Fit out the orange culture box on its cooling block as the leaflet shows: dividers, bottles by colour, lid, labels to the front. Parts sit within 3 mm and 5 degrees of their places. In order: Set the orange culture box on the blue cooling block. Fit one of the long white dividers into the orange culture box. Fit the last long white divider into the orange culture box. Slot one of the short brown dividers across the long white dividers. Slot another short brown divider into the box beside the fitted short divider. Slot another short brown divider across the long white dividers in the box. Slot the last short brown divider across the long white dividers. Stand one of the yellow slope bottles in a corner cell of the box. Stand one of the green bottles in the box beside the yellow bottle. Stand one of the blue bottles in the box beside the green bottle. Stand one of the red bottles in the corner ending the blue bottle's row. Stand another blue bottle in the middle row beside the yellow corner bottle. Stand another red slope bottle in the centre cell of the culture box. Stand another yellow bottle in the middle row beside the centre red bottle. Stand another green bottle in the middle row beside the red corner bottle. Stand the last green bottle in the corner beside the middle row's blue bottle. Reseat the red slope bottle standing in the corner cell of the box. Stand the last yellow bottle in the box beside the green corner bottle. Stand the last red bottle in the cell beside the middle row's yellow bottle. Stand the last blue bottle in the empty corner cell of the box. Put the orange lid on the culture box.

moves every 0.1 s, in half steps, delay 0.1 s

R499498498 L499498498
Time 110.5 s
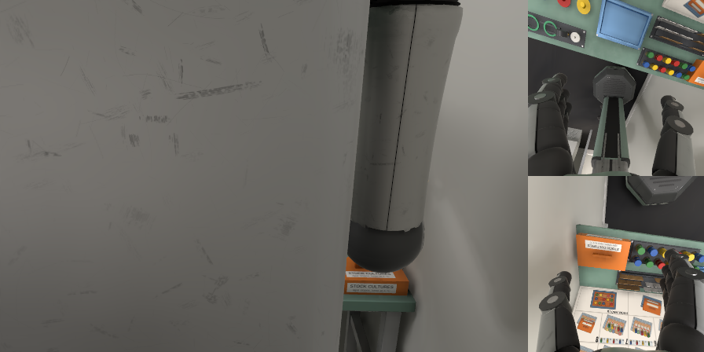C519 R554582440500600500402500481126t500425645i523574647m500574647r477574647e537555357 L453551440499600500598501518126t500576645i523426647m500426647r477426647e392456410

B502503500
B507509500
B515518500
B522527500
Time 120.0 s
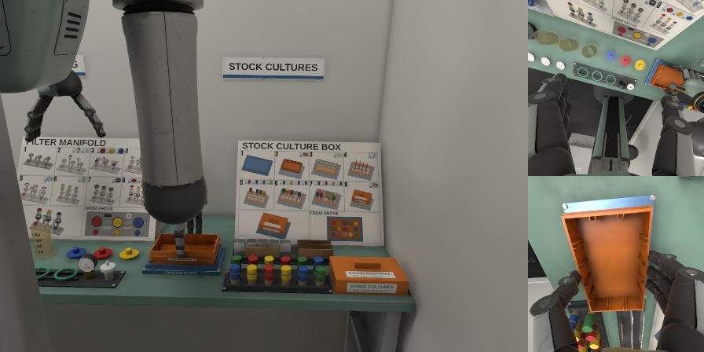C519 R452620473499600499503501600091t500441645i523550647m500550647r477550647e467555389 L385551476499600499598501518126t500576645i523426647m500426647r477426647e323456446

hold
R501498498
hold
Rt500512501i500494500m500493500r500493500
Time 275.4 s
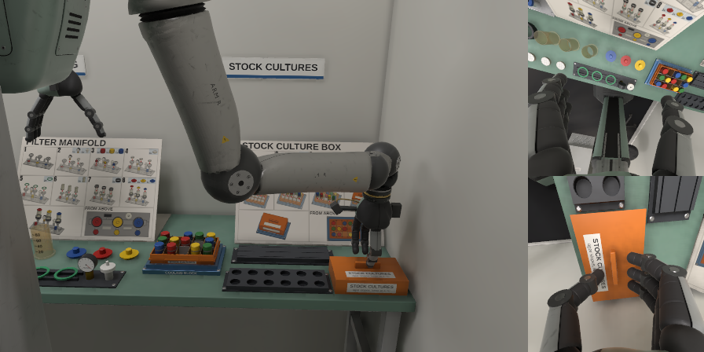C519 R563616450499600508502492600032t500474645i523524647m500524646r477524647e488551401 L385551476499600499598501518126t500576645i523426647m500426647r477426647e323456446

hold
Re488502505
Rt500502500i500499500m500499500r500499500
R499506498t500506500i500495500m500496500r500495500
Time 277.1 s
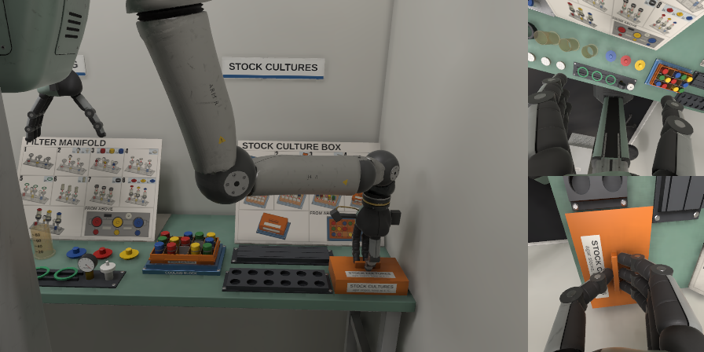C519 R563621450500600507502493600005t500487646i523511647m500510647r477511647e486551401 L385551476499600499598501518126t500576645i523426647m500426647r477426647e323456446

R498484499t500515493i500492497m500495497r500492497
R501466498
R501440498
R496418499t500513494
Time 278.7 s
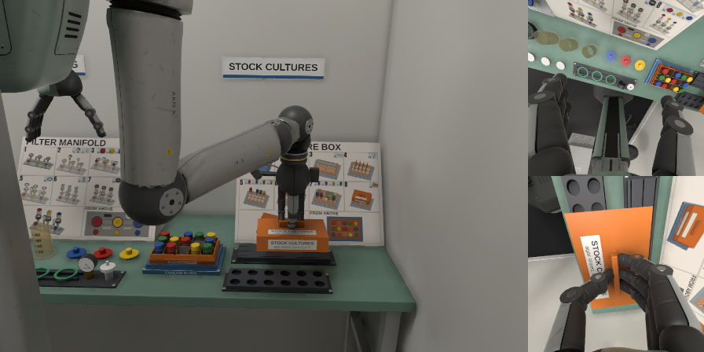C519 R515599460500600507502493600003t500489645i523510647m500510646r477510647e460555387 L385551476499600499598501518126t500576645i523426647m500426647r477426647e324455446

R388498520e500498456
R391500519e511498462
R391500519
R390500521
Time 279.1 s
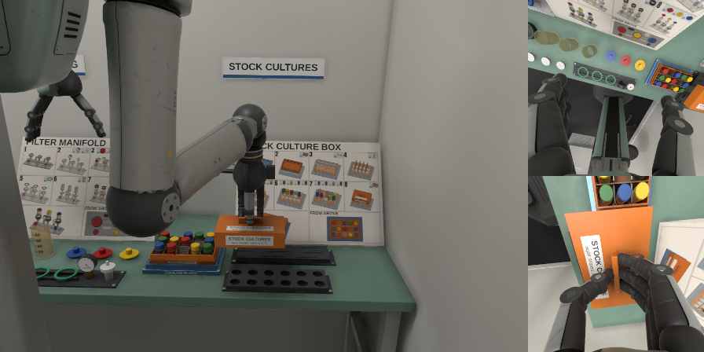C519 R491599464500600507503493600003t500489645i523510647m500510646r477510647e459554377 L385551476499600499598501518126t500576645i523426647m500426647r477426647e324456446

R390498521
R392498521
R393498519
R399498519
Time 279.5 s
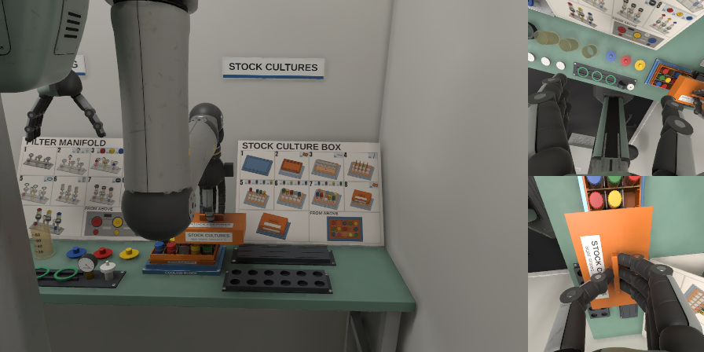C519 R467599469500600507502493600003t500489645i523510647m500510646r477510647e465554374 L385551476499600499598501518126t500576645i523426647m500426647r477426647e324456446

R425498514
R454498510
R476498504
hold
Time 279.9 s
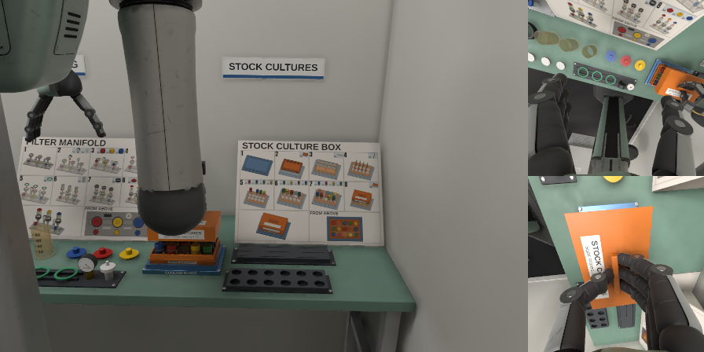C519 R452599472500600507502493600003t500489645i523510647m500510646r477510647e469555379 L385552476499600499598501518126t500576645i523426647m500426647r477426647e324456446

hold
hold
hold
hold
R502498499
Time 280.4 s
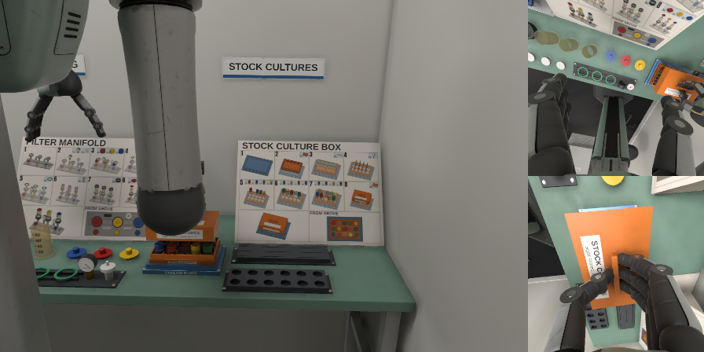C519 R452599472500600507502493600003t500489645i523510647m500510646r477510647e469555379 L385551476499600499598501518126t500576645i523426647m500426647r477426647e323455446

hold
hold
hold
R499510498502500501500
R499522496
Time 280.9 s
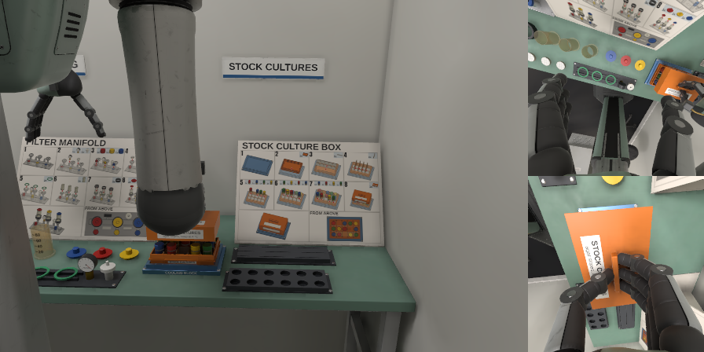C519 R452599472500600507502493600003t500489645i523510647m500510646r477510647e468555379 L385551476499600499598501518126t500576645i523426647m500426647r477426647e323455446

R500530494504500501500
R501530496
R501526496
R499520498
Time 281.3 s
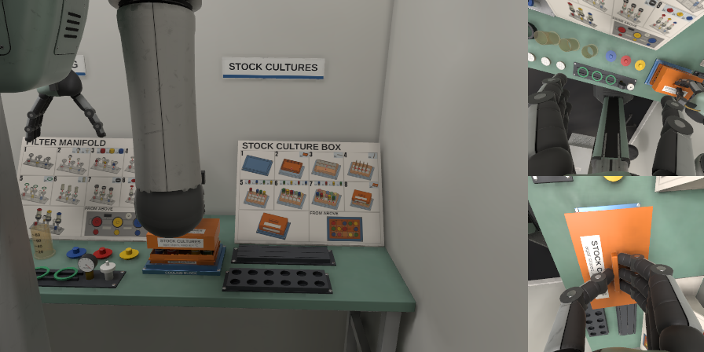C519 R452605472499600509503491600003t500489645i523510647m500510646r477510647e469554377 L385551476499600499598501518126t500576645i523426647m500426647r477426647e323456446

R499516498
R501516498
R501516498
R499512498
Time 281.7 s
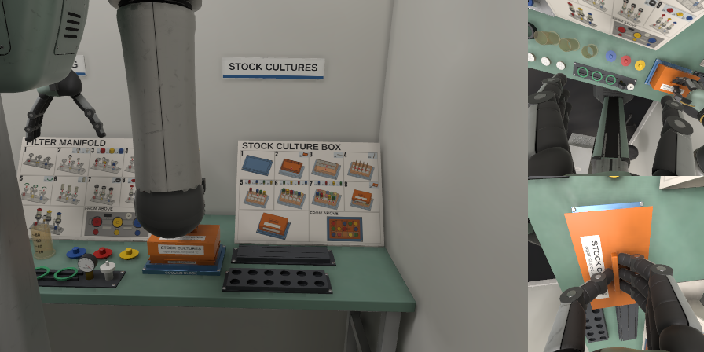C519 R452610472499600509503491600003t500489645i523510647m500510646r477510647e469554377 L385551476499600499598501518126t500576645i523426647m500426647r477426647e323456446

R499506498
hold
hold
R501498498t500509496i500495498m500495498r500494498
Rt500503499i500498499m500498499r500498499
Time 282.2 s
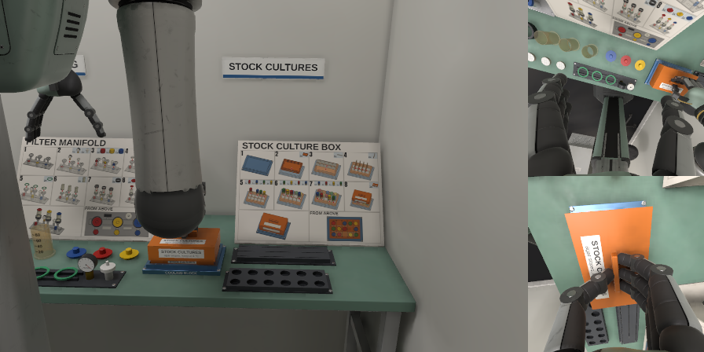C519 R452612471499600510502491600003t500489645i523510647m500510646r477510647e469554377 L385551476499600499598501518126t500576645i523426647m500426647r477426647e323456446

Rt500499500i500501500m500501500r500501500
hold
Rt500499500i500501500m500501500r500501500
R499496498t500499500i500501500m500501500r500501500
R499486498t500497500i500503500m500503500r500503500
R501472498t500492500i500506500m500506500r500506500
R503452497t500490500i500509500m500510500r500509500
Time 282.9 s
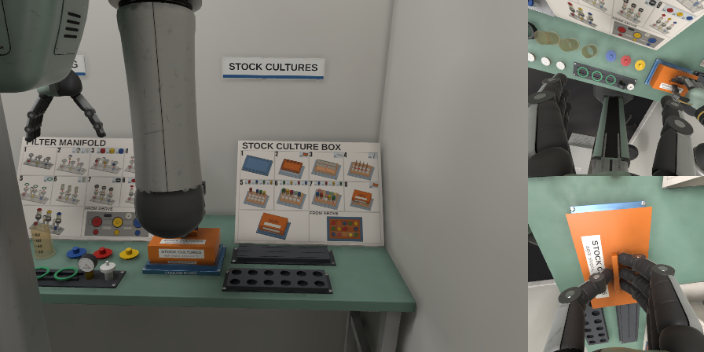C519 R452611471499600509502491600008t500487645i523512647m500513647r477512647e469554376 L385551476499600499598501518126t500576645i523426647m500426647r477426647e324456446

R509436496t500488500i500511500m500512500r500511500
R526440491498500499500t500488500i500512500m500513500r500512500
R544452485494500498500t500488500i500512500m500512500r500512500
R564466479492500500500t500487500i500512500m500512500r500512500
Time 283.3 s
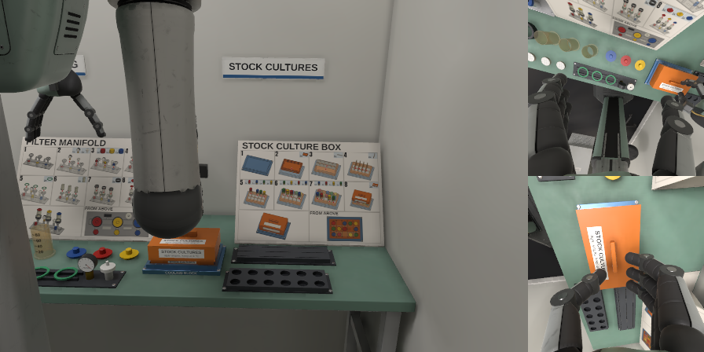C519 R455599471499600509503491600031t500476645i523523647m500524647r477523647e468554376 L385551476499600499598501518126t500576645i523426647m500426647r477426647e324456446

R582476475489500501500t500487500i500512500m500512500r500512500
R584482474490500499500t500487500i500512500m500512500r500512500
R576484476492500500500t500487500i500513500m500512500r500512500
R555488480494500498500t500489500i500511500m500510500r500511500
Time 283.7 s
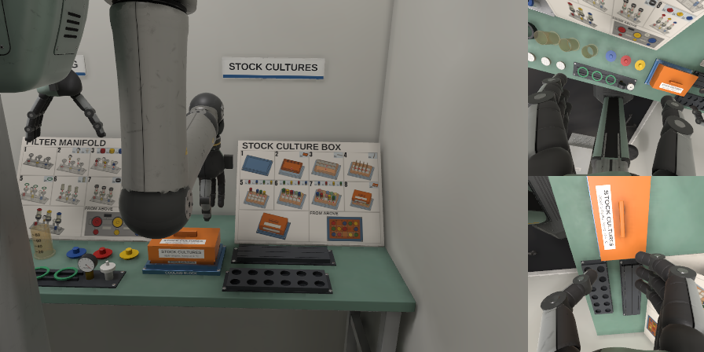C519 R471593466499600503502497600058t500462645i523537647m500538647r477537647e464554376 L385551476499600499598501518126t500576645i523426647m500426647r477426647e324456446

R532492488
R514496494
hold
hold
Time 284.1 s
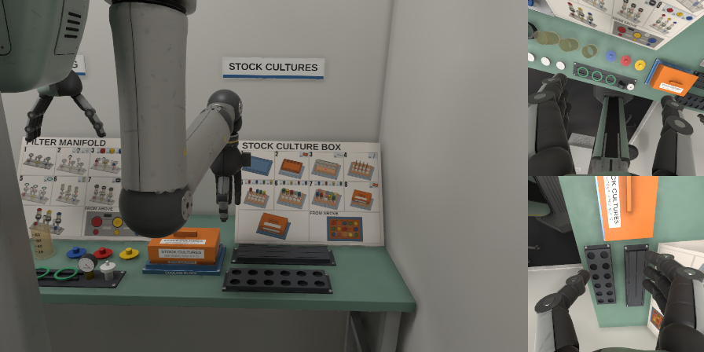C519 R480592464499600500502500600077t500452646i523547647m500547647r477547647e464554377 L385551476499600499598501518126t500576645i523426647m500426647r477426647e323456446

hold
R501500498
hold
hold
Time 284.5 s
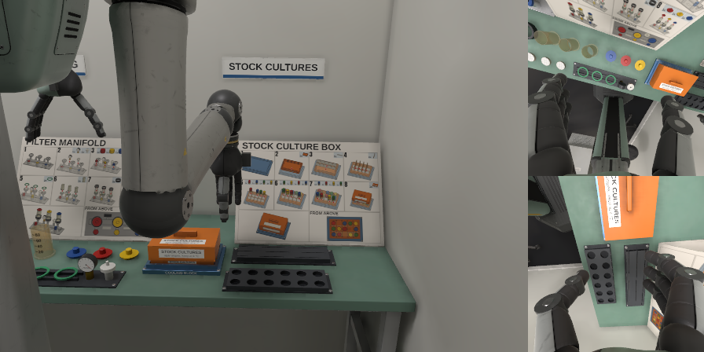C519 R480592463500600500502500600078t500452645i523547647m500547647r477547647e464554377 L385551476499600499598501518126t500576645i523426647m500426647r477426647e323456446

hold
hold
hold
hold
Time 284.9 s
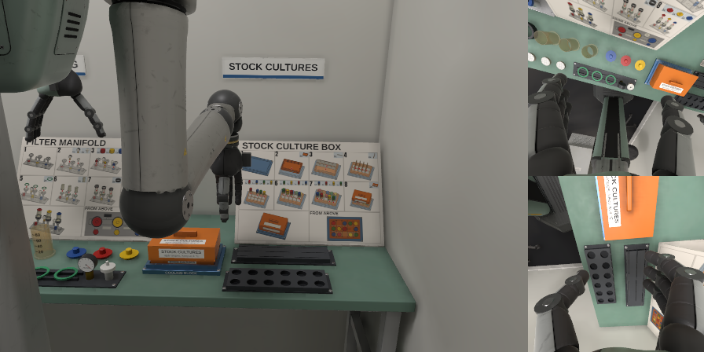C519 R480592463500600500502500600078t500452645i523547647m500547647r477547647e464554377 L385551476499600499598501518126t500576645i523426647m500426647r477426647e324456446

hold
hold
hold
hold
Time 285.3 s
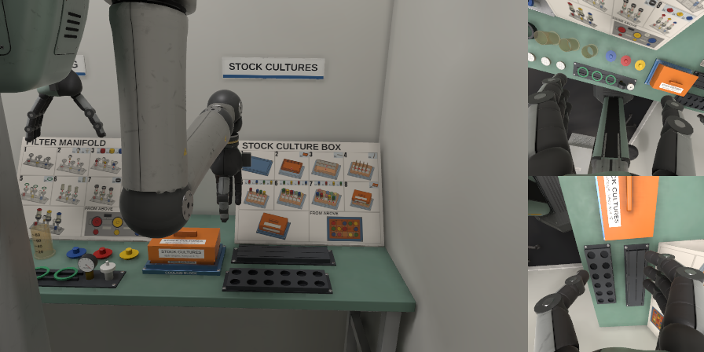C519 R480592463500600500502500600078t500452645i523547647m500547647r477547647e464554377 L385551476499600499598501518126t500576645i523426647m500426647r477426647e324456446

done
